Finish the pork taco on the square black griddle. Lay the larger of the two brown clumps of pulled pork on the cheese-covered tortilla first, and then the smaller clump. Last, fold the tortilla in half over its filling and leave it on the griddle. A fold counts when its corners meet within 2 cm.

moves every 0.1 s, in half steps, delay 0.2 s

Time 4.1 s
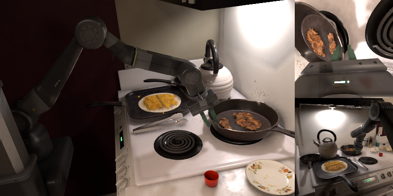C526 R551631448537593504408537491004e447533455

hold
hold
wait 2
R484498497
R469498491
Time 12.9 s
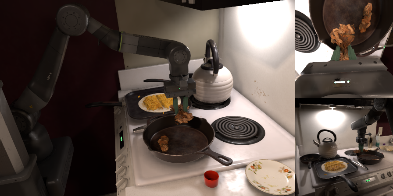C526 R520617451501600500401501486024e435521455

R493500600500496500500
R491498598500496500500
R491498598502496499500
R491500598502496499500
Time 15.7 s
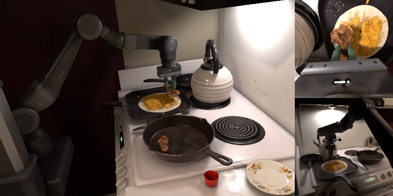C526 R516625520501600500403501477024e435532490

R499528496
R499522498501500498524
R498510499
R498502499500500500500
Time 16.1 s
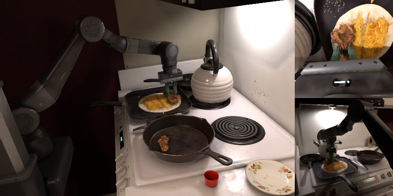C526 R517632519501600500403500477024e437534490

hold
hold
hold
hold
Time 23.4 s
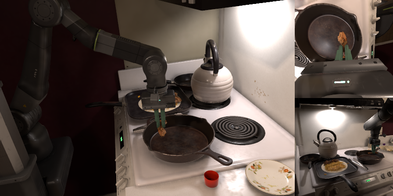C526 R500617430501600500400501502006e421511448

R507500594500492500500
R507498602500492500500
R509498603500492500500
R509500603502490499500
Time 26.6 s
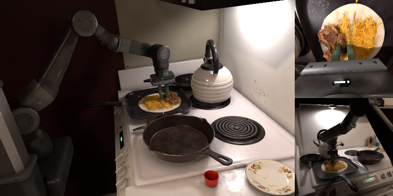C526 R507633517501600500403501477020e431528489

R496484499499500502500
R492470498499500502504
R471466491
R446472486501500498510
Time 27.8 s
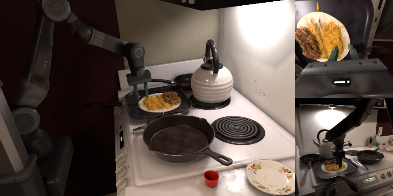C526 R480626510505600501403505477035e411511481

hold
hold
R498498499
hold
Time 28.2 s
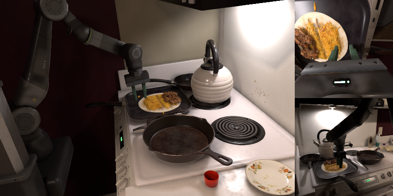C526 R478627510505600501403505477037e409510480

hold
R496514499
R494528498
R494532498
R494528498
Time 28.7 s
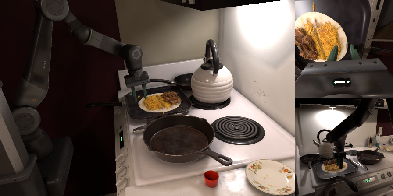C526 R478630510505600501403505477038e410511481

R496526499
R499522498500500500493
R499512498
R499502498500500500487
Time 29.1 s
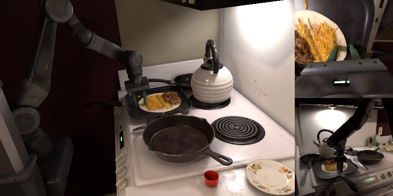C526 R477636510505600501403505477038e413513483

hold
R498502499500500500488
hold
R496500499500500500493
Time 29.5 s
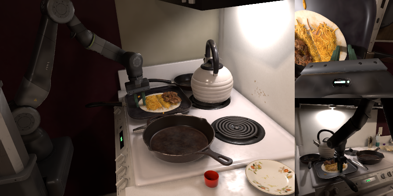C526 R478636510505600501403505477018e413513483

R498500499
R498500501500500500494
R498500499500500500494
hold
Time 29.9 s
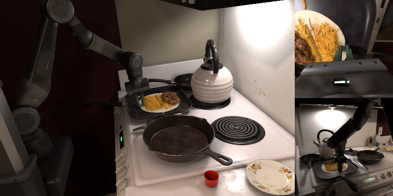C526 R478636510505600501403505477004e413513483

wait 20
R494494500499500502500
R490486499
R489480497499500502500
R489476497499500504500
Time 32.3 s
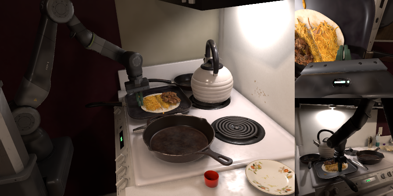C526 R477635510504600501403504477003e413513483

R490476497
R494478498499500502500
R496486499499500502495
hold
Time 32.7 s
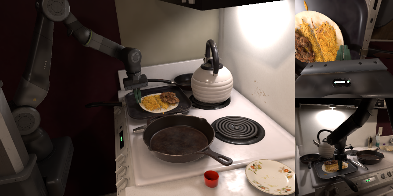C526 R475630509502600500403502477002e409511481

hold
hold
hold
hold
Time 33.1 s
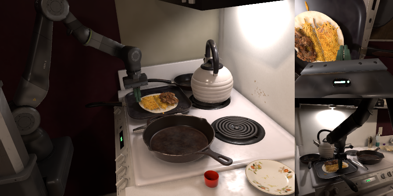C526 R475630509502600500403502477002e409511481

hold
R496488499
R496476499499500502500
R502468499499500504500
R510466501499500504500
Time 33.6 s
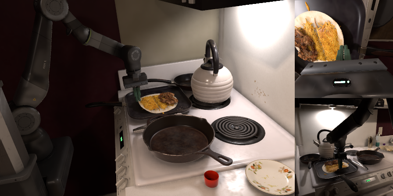C526 R475628509501600500403501477002e409510480

R519460506498500506500
R527454508498500506500
R535458508498500508500
R541464508498500508500
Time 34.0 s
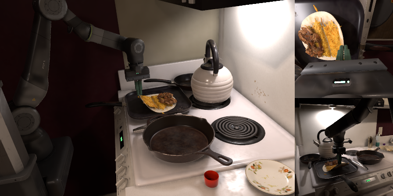C526 R478620510497600499403497477002e409510479

R549472511500500508500
R550480513500500506500
R552494514498500506500
R553504512498500506500
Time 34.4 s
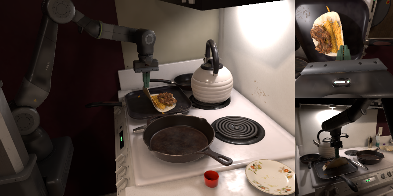C526 R488613512491600498403491477002e415513481

R555512512
R552518514
R548526513500500500500
R545532509
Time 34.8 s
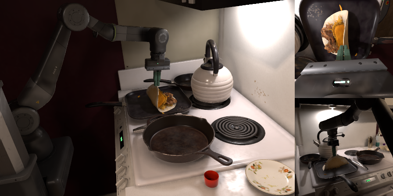C526 R501614515488599497404488477002e425522485

R541538508
R537540509
R533542508
R525542506
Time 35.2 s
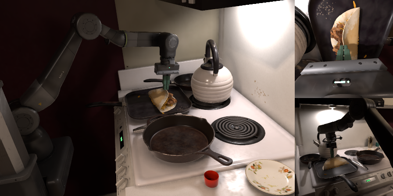C526 R511622518488599497404487477002e435532489

R516538503
R506530502
R500516500
hold
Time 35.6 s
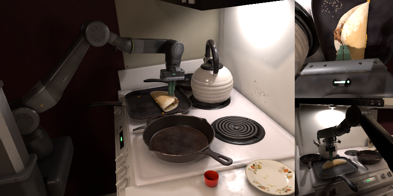C526 R516632519488599497404488477002e441540492

R499502498
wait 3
R498502499500500500510
hold
R500498500
R502496501
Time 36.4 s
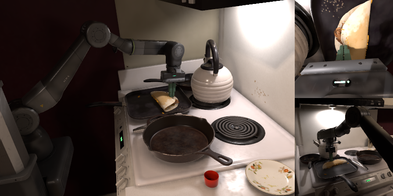C526 R516632519488599497404488477002e441541492

R506496500501500496500
R510496501503500490500
R516496503502500486500
R517492505503500484503
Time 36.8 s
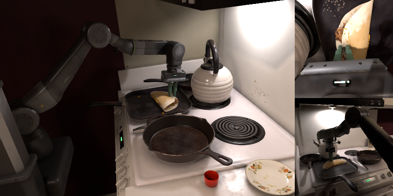C526 R518632520490599498403490477012e441541492

R510476503503500489500
R500456500502500494503
R494446498501500496500
R492446498
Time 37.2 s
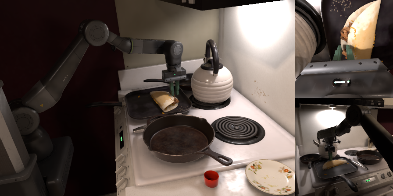C526 R521628520499600500403499477018e439537491

R490456497501500498500
R494468498
R496482499
R498492499500500500503
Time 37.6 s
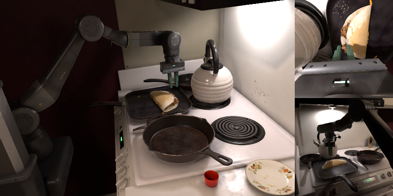C526 R520618520501600500403501476018e435532489

R498498499
hold
hold
hold
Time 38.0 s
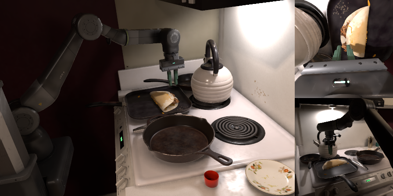C526 R520617520501600500403501476018e435532489

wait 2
R494506498499498504500
R490514499497494510507
R487524500495490515500
R484532499494490519504
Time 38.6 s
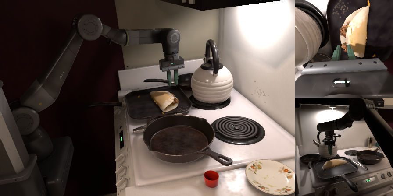C526 R519617520500600500403500476021e436533489

R486534498495490517500
R488532498496492513500
R492528500498496508500
R496526499
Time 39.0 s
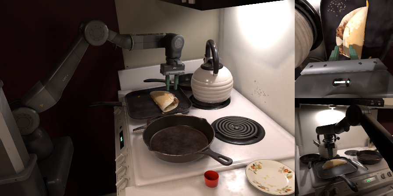C526 R517624520487599496406486469032e440539492

R496524499500498500500
R496522499500498500493
R496512499500500500500
R496502499500500500486
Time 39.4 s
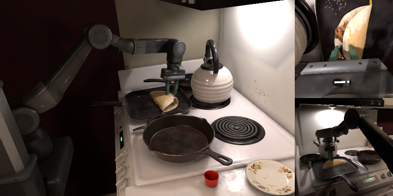C526 R516630520484598494407483467032e442543493

R494498498
R495498496500500500481
R493498496
R490498497500500500494
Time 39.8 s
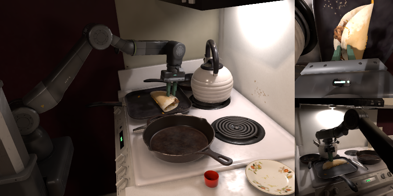C526 R515632520483598494407482467018e442543493

R490496497500500500494
R491498495
R491498495
R492496498
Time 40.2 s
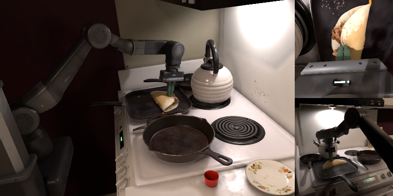C526 R514631520483598494407482467002e442542493

R494498498
hold
R497498497
hold
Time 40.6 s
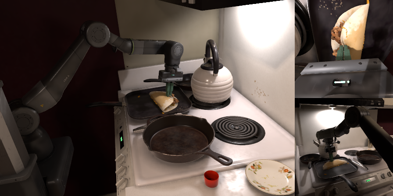C526 R513631519483598494407482467002e441541493

R499498498
hold
hold
hold
R493484496501502498500
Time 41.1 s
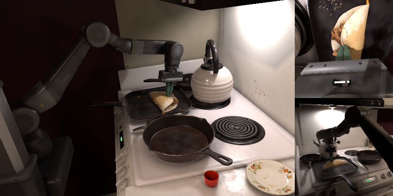C526 R513631519483598494407482467002e441540492

R489468495501504496500
R484458491502506494500
R479454487502508494500
R473452486502510494500
R469454484502510494500
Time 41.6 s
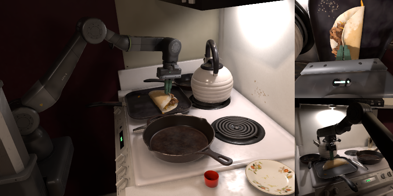C526 R511626518486599495406485469002e437535490

R467458484502512494500
R467462484502512494500
R471466487502508494500
R478472489501506496500
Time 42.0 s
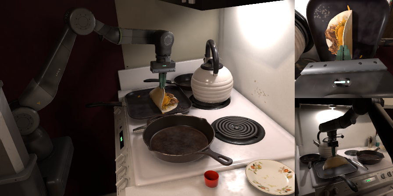C526 R504615514490600498403490478002e427523484

R489482495
hold
hold
hold
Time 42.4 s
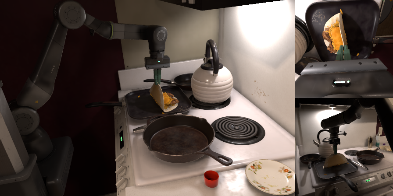C526 R500610512493600499402493482002e423519483

hold
hold
hold
hold
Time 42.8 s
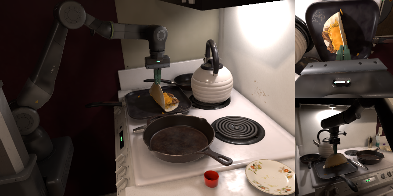C526 R500610513493600499402492482002e423519483

hold
hold
hold
R498498499501500498500
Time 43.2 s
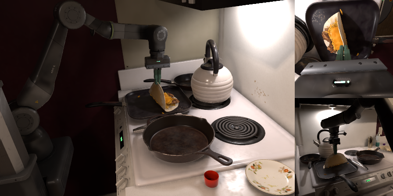C526 R500610513492600499402492482002e423519483

hold
hold
hold
hold
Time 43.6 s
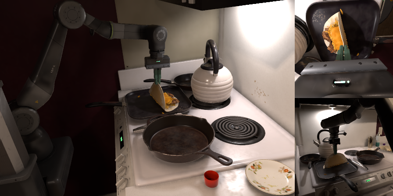C526 R500610513493600499402493482002e423519482

hold
hold
hold
hold
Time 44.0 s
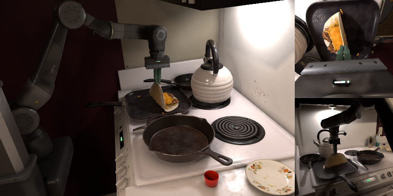C526 R500610513493600499402493482002e423519482

hold
hold
hold
hold
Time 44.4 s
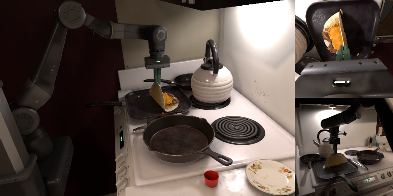C526 R500610513493600499402493482002e423519482

hold
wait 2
R505490497499498502500
R512482495499496504500
R521484498499494504500
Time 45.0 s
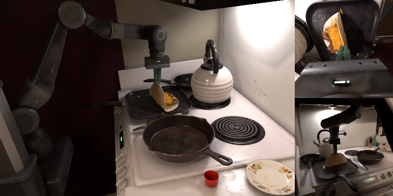C526 R501610512493600499402492481002e423519483

R525492501499496504500
R526500504499498504500
R524504503499500504500
R514502502
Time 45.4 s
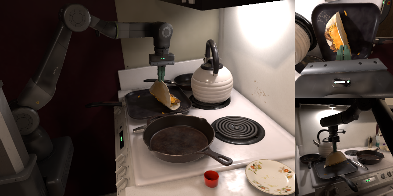C526 R506608513489599497403489478002e428524484

hold
hold
hold
hold
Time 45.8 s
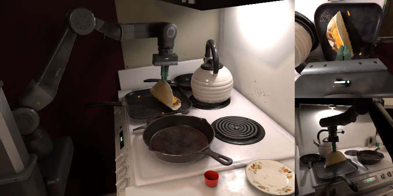C526 R508608513488599497403488478002e431526485

hold
hold
hold
hold
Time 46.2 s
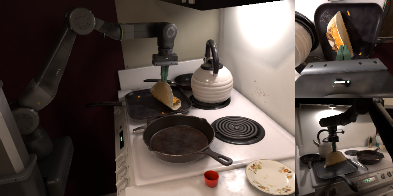C526 R508608513488599497403488478002e430526485

hold
hold
hold
hold
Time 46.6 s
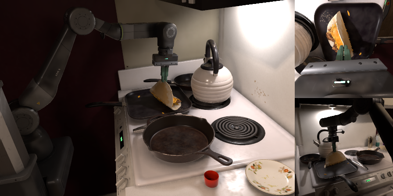C526 R508608513488599497403488478002e430526485

hold
hold
hold
hold
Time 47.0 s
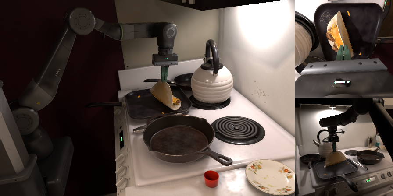C526 R508608513488599497403488478002e430526485

R504504501500496500500
R511510503500490500500
R519516506500486500500
R523522507501484498500
R525526508501486496500
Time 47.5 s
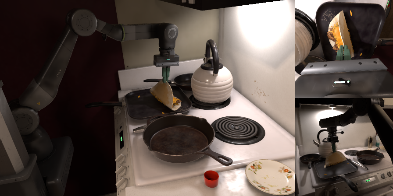C526 R511611514488599496405488472002e433529486

R524528509501488496500
R524530509502492494500
R523534507504494495500
R519532506504496495500
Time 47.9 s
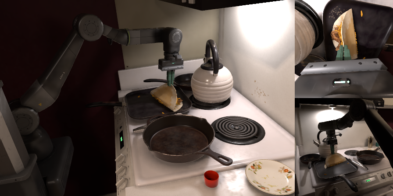C526 R517617516491600496407491463002e437534489

R515530505
R508526502501500496500
R506522502501500496500
R502512501
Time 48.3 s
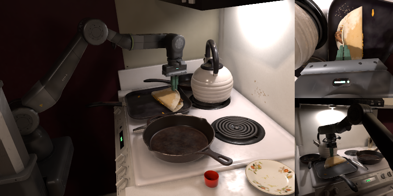C526 R521624517494600498408493462002e440537489

hold
hold
hold
hold
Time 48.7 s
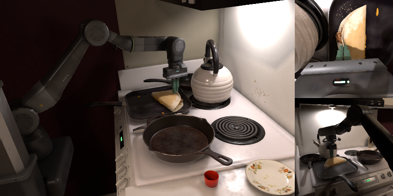C526 R521626517495600498408495462002e441539490

hold
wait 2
R499508498
R501518498
R500524500
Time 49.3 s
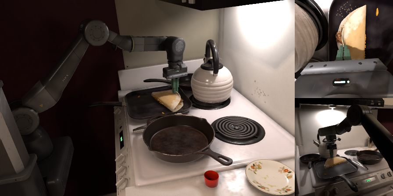C526 R521626517495600498408495462002e441538490

R498522499500500500510
R498512499
R502502501
R504496501
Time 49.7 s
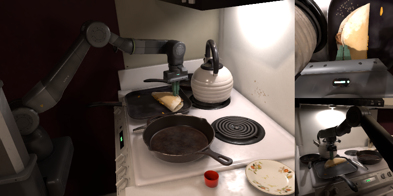C526 R522631517495600498408494462002e442541491

R504496501501500498500
R504496501502500494500
R503496503505500491500
R507496504507500483500
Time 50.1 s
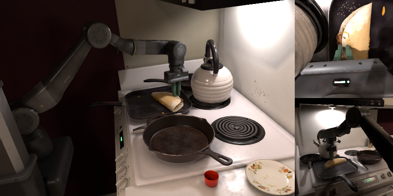C526 R523631518495600498408495462012e442541491

R511494505508500480500
R507480504507500483503
R502464501503500490506
R497452497501500498500
